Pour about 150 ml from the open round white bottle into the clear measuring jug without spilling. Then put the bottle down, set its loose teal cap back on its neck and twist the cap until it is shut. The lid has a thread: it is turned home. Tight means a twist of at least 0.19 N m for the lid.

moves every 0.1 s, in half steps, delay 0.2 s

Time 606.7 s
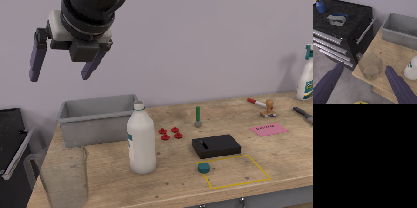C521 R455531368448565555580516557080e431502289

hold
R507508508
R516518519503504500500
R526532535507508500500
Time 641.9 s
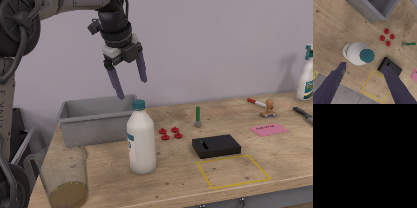C521 R482554419511591539572465561071e456503324

hold
hold
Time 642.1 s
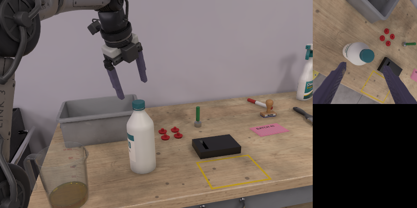C521 R482554419511591539572465561071e456503324

hold
hold
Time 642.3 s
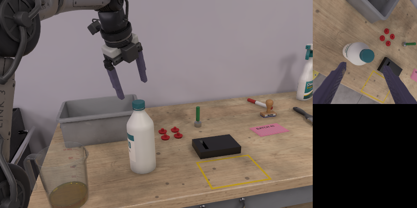C521 R482554419511591539572465561071e456503324

hold
hold
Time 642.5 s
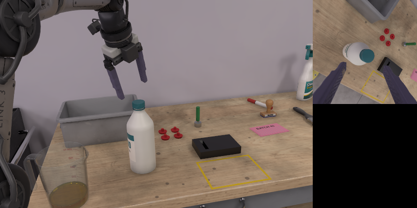C521 R482554419511591539572465561071e456503324

done
